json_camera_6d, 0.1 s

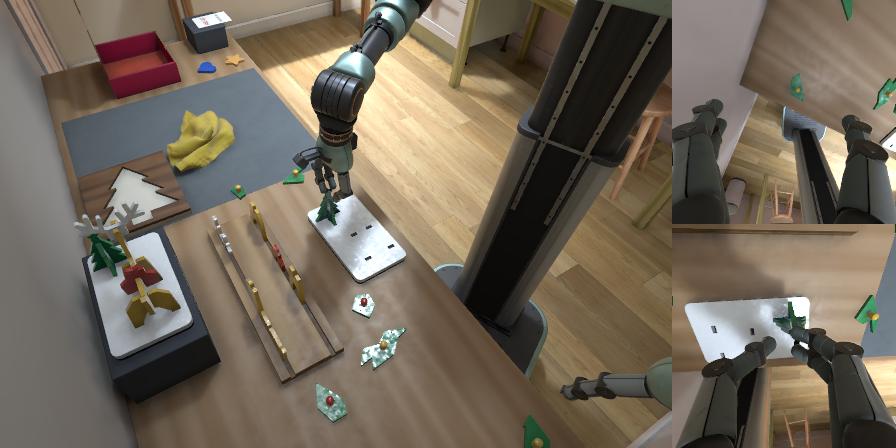R -8 -69 903, -5 60 80, -53 -69 49, 15, tips 0 -17 145, 12 15 147, -12 15 146. L 338 228 483, 0 64 77, -81 -45 37, 126, tips 0 75 145, 12 -74 147, -12 -74 147. Base. Camera 762, 0 -64 -76
{"right": {"position": [-0.008, -0.069, 0.903], "rotation": [-0.845, 0.402, -0.353, -0.533, -0.691, 0.489], "gripper": 0.015, "thumb": [0.000, -0.017, 0.145], "index": [0.012, 0.015, 0.147], "middle": [-0.012, 0.015, 0.146]}, "left": {"position": [0.338, 0.228, 0.483], "rotation": [-0.581, 0.623, -0.524, -0.814, -0.446, 0.372], "gripper": 0.126, "thumb": [0.000, 0.075, 0.145], "index": [0.012, -0.074, 0.147], "middle": [-0.012, -0.074, 0.147]}, "base": [0.000, 0.000, 0.000]}

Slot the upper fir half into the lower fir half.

{"right": {"position": [-0.008, -0.072, 0.900], "rotation": [-0.826, 0.430, -0.365, -0.562, -0.673, 0.480], "gripper": 0.017, "thumb": [0.000, -0.017, 0.145], "index": [0.012, 0.017, 0.148], "middle": [-0.012, 0.017, 0.147]}, "left": {"position": [0.337, 0.228, 0.483], "rotation": [-0.581, 0.622, -0.525, -0.814, -0.446, 0.372], "gripper": 0.126, "thumb": [0.000, 0.075, 0.145], "index": [0.012, -0.074, 0.147], "middle": [-0.012, -0.074, 0.147]}, "base": [0.000, 0.000, 0.000]}
